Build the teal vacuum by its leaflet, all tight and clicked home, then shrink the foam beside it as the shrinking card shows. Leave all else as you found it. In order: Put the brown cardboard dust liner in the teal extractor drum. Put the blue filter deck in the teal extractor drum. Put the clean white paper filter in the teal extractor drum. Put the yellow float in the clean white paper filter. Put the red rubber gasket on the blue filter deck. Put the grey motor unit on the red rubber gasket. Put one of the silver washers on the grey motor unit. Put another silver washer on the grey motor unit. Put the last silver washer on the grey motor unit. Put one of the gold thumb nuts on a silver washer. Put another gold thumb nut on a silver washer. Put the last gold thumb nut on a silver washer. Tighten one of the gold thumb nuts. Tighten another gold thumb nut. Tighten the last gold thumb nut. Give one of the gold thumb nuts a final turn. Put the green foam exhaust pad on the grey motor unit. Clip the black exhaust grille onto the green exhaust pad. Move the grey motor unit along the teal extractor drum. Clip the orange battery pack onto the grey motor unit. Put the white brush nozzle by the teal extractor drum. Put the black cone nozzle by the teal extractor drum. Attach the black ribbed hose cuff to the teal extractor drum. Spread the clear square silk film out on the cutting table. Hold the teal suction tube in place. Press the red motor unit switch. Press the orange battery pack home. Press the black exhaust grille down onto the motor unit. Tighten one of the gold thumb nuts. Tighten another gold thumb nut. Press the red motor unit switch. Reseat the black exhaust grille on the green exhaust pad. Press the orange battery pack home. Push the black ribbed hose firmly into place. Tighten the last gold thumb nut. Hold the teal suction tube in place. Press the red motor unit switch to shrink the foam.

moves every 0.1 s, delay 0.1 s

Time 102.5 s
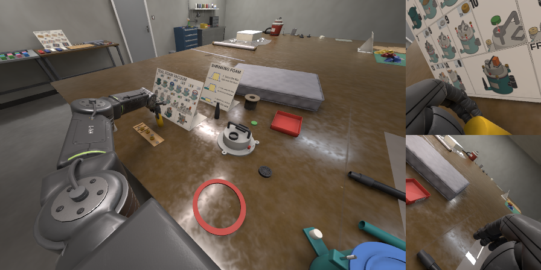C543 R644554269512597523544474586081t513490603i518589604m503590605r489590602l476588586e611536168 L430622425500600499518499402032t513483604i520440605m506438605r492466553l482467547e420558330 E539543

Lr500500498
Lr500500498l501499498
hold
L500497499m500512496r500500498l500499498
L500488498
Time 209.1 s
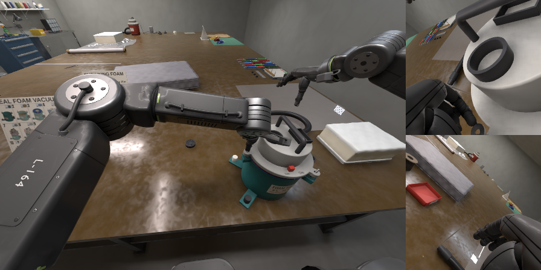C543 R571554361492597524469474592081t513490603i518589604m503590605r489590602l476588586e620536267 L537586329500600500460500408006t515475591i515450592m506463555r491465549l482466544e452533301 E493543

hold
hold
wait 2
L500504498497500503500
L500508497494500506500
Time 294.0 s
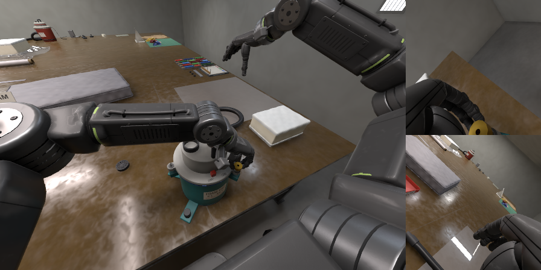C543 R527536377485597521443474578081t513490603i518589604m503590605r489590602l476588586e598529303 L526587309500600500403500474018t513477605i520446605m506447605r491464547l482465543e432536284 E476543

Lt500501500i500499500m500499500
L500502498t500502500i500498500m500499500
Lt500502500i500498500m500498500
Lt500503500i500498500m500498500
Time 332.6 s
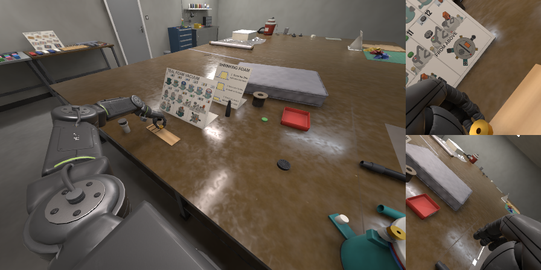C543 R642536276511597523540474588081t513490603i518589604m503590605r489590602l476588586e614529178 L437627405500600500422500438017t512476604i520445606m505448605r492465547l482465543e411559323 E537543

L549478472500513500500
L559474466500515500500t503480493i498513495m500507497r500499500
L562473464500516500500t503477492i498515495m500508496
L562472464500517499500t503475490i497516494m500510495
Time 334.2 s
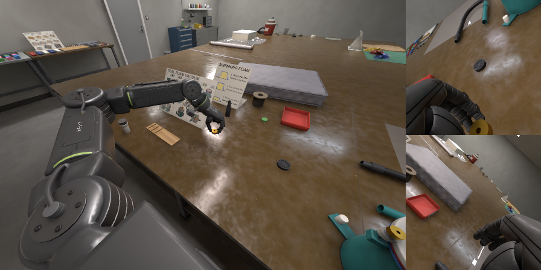C543 R642537276511597523540474588081t513490603i518589604m503590605r489590602l476588586e613529178 L514594357499600500400499507016t512475604i521446606m505448605r492464547l482465543e422550331 E537543

L554474453500516499500t505478492e545486517
L552474452499517499500t505475491m500509496e548485515
L551473451499517500500t505474490i497517494e551486513
L551473451500516499500e554485510
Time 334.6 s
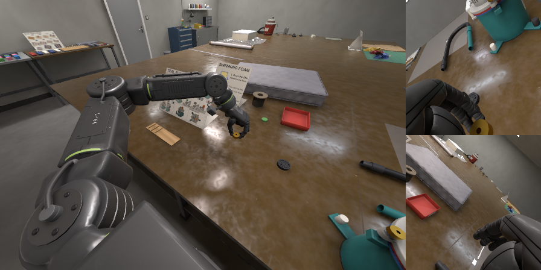C543 R642536276511597523540474588081t513490603i518589604m503590605r489590602l476588586e613529178 L533585341500600500403500526016t512476604i521446606m505448605r492464547l482464543e436545337 E537543

L551474451500516499500t504477492i497515495m499508497e556485507
L550474451500516499500t504475490i496517493m499509496e558484503
L550474450499516499500t505474490e560485499
L549473449500516499500e562485494
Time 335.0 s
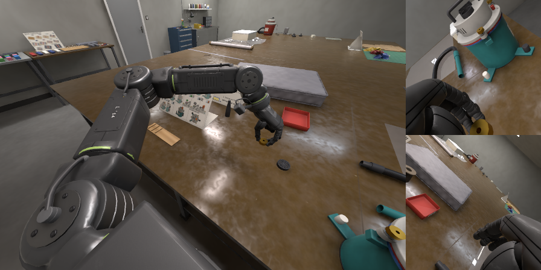C543 R642537276511597523540474588081t513490603i518589604m503590605r489590602l476588586e613529178 L553575323500600500411500546016t512476604i521446606m505448605r492464547l482464543e460538339 E537543

L548474448500516499500e562486490
L546474447500516499500e562487485
L545474446500516499500e562487480
L544474446500516499500e562489475
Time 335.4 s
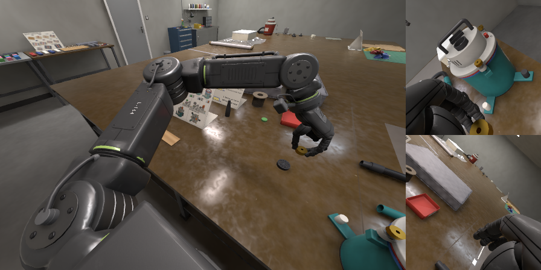C543 R642537276511597523540474588081t513490603i518589604m503590605r489590602l476588586e613529178 L568567307499600500420499561016t513476604i521446606m505448605r492464547l482464543e476534336 E537543

L544474445500516499500e562491470
L544474445499516499500e563490463
L544475445499516499500e562490456
L543475445500516499500e558485447
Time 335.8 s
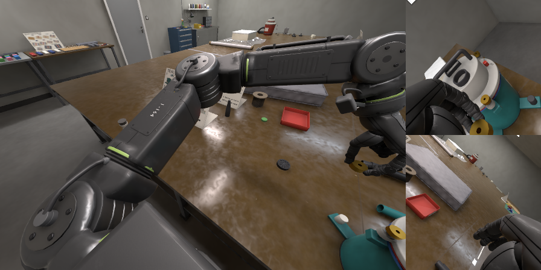C543 R642537276511597523540474588081t513490603i518589604m503590605r489590602l476588586e613529178 L586557286499600500436500577016t513476604i521446606m505448605r492464547l482464543e502529323 E537543

L534479455500513499500e544484451
L520487472e526488467
L507494489500503499500
hold
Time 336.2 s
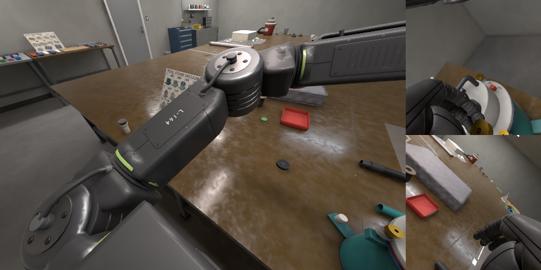C543 R642537277511597524540474588081t513490603i518589604m503590605r489590602l476588586e612529179 L595552275499600500445500583016t513476604i521446606m505448605r492464547l482464543e512525311 E537543

Lt503481494i497514495m500505498
hold
hold
hold
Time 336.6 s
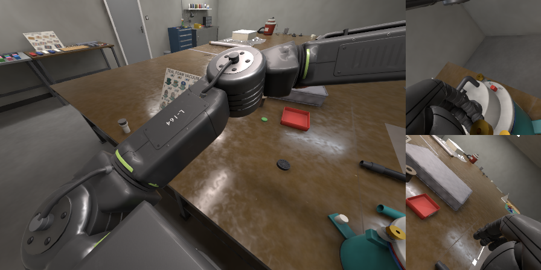C543 R642537277511597523540474588081t513490603i518589604m503590605r489590602l476588586e613529178 L595552275500600500445500584017t513476605i520446606m505448605r492464547l482464543e514525310 E537543

hold
L497499500
hold
hold
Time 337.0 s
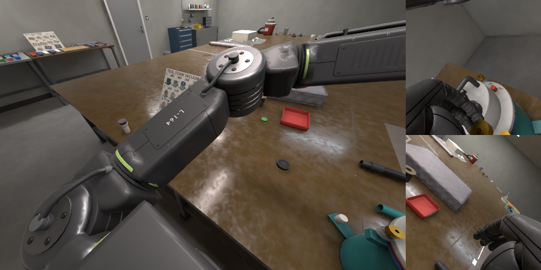C543 R642537277511597523540474588081t513490603i518589604m503590605r489590602l476588586e613529178 L595552275500600500445500584017t513476605i520446606m505448605r492464547l482464543e513525310 E537543

hold
hold
B502495500
B506485500
Lt502481493m500504498 B510475500
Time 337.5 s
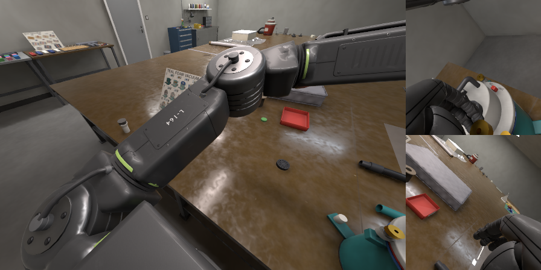C543 R642536276511597523540474588081t513490603i518589604m503590605r489590602l476588586e613529178 L595552274500600500445500584017t513476605i520446606m505448605r492464547l482464543e514525310 E537543

L504501498 B513466500
B517458500
B519452501
B521448501
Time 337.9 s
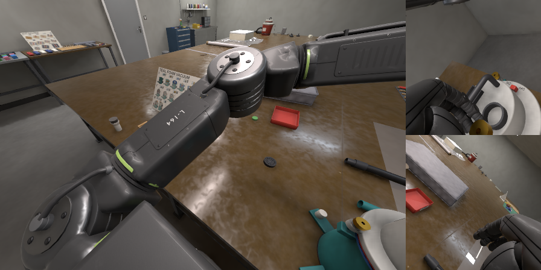C543 R642537277511597523540474588081t513490603i518589604m503590605r489590602l476588586e610529179 L595552275500600500445500584017t512476604i520446606m505448605r492464547l482464543e511525310 E537543

B521446501
B521447500
B520449500
B519453500
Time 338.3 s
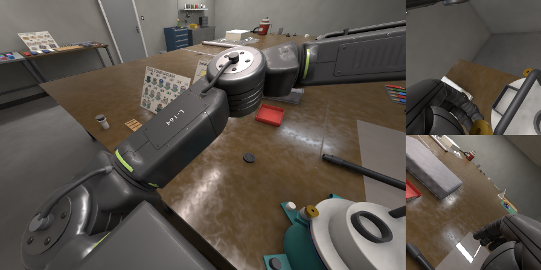C543 R642537276510597524540474588081t513490603i518589604m503590605r489590602l476588586e609529179 L595552275500600500445500584017t512476604i520446606m505448605r492464547l482464543e510525311 E537543

B516459501
B513467500
B510476500
B506486500
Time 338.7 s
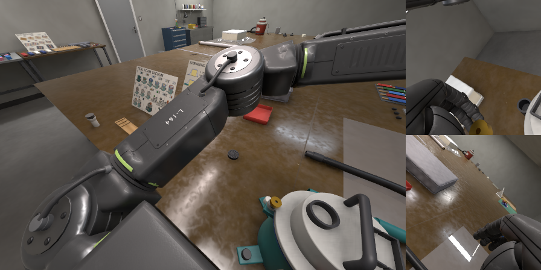C543 R641537277510597524540474588081t513490603i518589604m503590605r489590602l476588586e610529179 L594552275500600500445500584017t512476604i520446606m505448605r492464547l482464543e510524311 E537543

hold
hold
hold
hold
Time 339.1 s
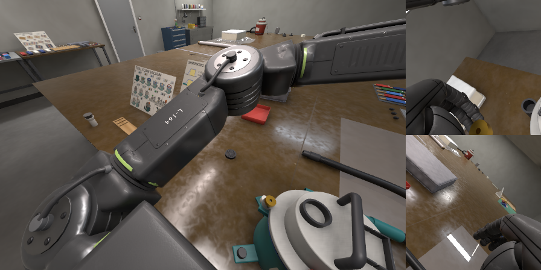C543 R641536277511597523540474588081t513490603i518589604m503590605r489590602l476588586e613529178 L594552275500600500445500584017t512476604i520446606m505448605r492464547l482464543e513524311 E537543

hold
hold
hold
hold
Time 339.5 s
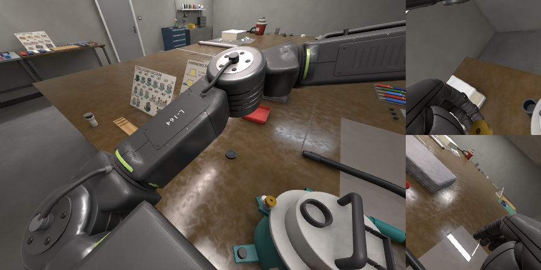C543 R642537277510597523540474588081t513490603i518589604m503590605r489590602l476588586e612529178 L595552275500600500445500584017t512476604i520446606m505448605r492464547l482464543e513525310 E537543

hold
E487500
E460500
E425500
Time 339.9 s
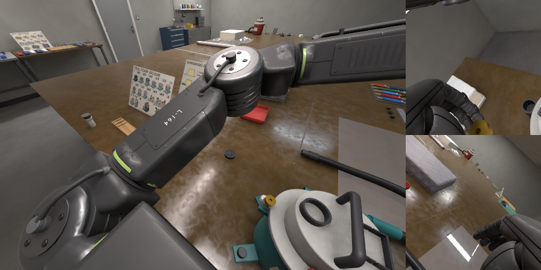C543 R639537284509597524535474590081t513490603i518589604m503590605r489590602l476588586e615529184 L592552280500600500441500580017t512476604i520446606m505448605r492464547l482464543e509525311 E533543

E396500
E379500
R498499499 E380500
E397500
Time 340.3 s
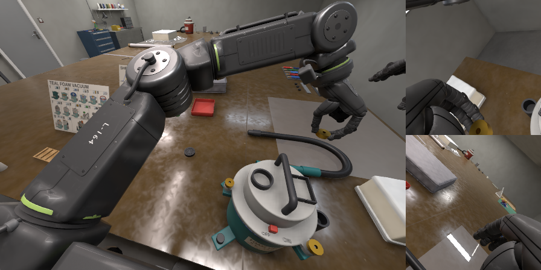C543 R605537336499597526497474597081t513490603i518589604m503590605r489590602l476588586e623529235 L564552313500600500413500550017t512476604i520446606m505448605r492464547l482464543e475525308 E510543

E429500
hold
hold
hold
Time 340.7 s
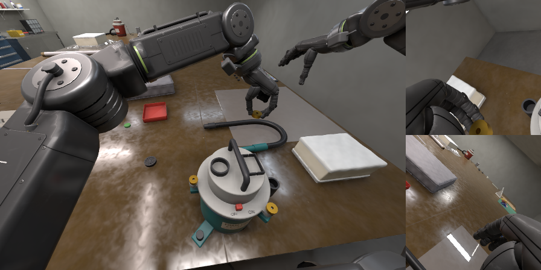C543 R568537362491597524468474591081t513490603i518589604m503590605r489590602l476588586e616529271 L536552328500600500402500522017t512476604i520446606m505448605r492464547l482464543e453525297 E492543

hold
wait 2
L499503498
L499519498
L498538498
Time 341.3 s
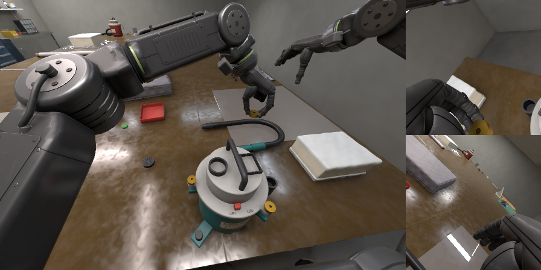C543 R567537363491597524467474591081t513490603i518589604m503590605r489590602l476588586e615529273 L535552329500600500402500521017t512476604i520446606m505448605r492464547l482464543e452525296 E492543

L498552498e490524509
L497556497t504480494i498515495m500506499e490526509
L498557497t504478492i498516494m500507498e492525507
L498552497t505475491i498517493m500508497
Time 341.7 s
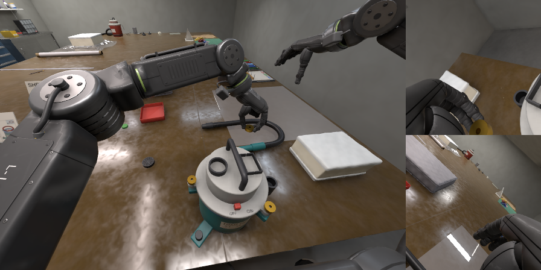C543 R567537363491597524467474591081t513490603i518589604m503590605r489590602l476588586e615529273 L535568328500600500402500521017t512476604i520446606m505448605r492464547l482464543e448532299 E492543

L499536497t505474490i497518493m500509496
L499518498
Lt504477492i497516494m500506497
Lt504481494i499514495m500504498
